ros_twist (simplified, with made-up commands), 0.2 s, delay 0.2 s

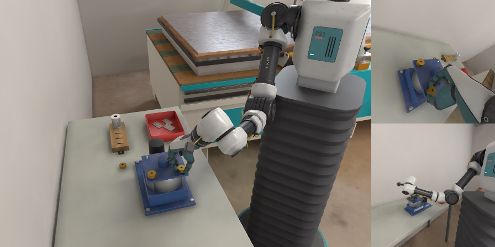R 510 -283 140, 0 -1 -100, -5 -100 1, 20, tips 15 29 124, 24 63 125, 6 64 125, -10 43 56, -22 41 51. Base. Camera 1114 103 754, -72 -44 -53, -52 86 -1

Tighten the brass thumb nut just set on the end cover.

twist: {linear: {x: -0.001, y: 0.003, z: 0.001}, angular: {x: 0.01, y: -0.03, z: 2.07}}
gripper: {position: 0.026}
thumb: {thumb_x: -0.001, thumb_y: -0.005, thumb_z: 0.000}
index: {index_x: 0.000, index_y: 0.000, index_z: 0.000}
middle: {middle_x: 0.000, middle_y: -0.008, middle_z: -0.001}
ring: {ring_x: 0.000, ring_y: 0.000, ring_z: 0.000}
little: {little_x: 0.000, little_y: 0.000, little_z: 0.000}
cmd_vel: {linear: {x: 0.000, y: 0.000}, angular: {z: 0.00}}
